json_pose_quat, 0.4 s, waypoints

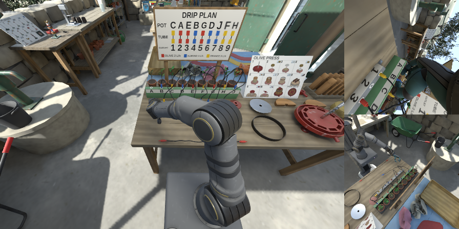R 553 246 970, 71 -47 -52, 49 86 -12, 12, tips 14 22 91, 15 56 92, 5 37 62. Base. Head 1 50. Camera 16 161 1490, 64 1 -77, 2 -100 0
{"arm": {"position": [0.553, 0.246, 0.970], "rotation": [0.457, 0.196, 0.850, -0.174], "gripper": 0.012, "thumb": [0.014, 0.022, 0.091], "index": [0.015, 0.056, 0.092], "middle": [0.005, 0.037, 0.062]}, "base": [0.000, 0.000, 0.000], "head": [0.019, 0.874]}

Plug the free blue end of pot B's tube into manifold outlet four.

{"arm": {"position": [0.525, 0.147, 0.959], "rotation": [0.297, 0.430, 0.847, -0.097]}}
